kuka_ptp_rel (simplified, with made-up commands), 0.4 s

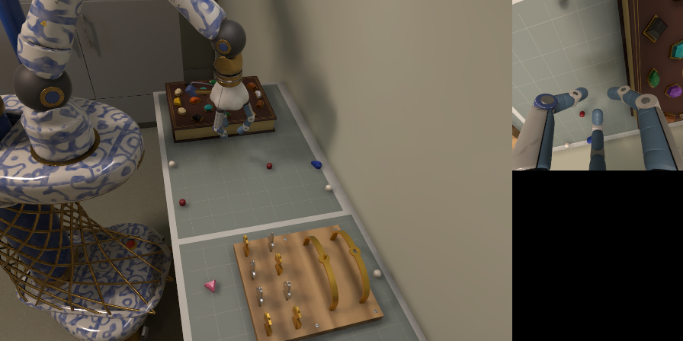R joints -45 22 -41 115 24 48 -73, 460 87 96, 3 5 -100, 43 90 6, 35, tips 0 -25 147, 22 13 147, -22 13 147. Torso joints 521. Base. Camera 545 -653 711, -1 70 -72, 99 8 7

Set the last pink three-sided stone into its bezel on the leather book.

PTP_REL {A1 15.12, A2 0.58, A3 -0.46, A4 -0.55, A5 -0.14, A6 0.94, A7 -13.98}
GRIP(35.1)
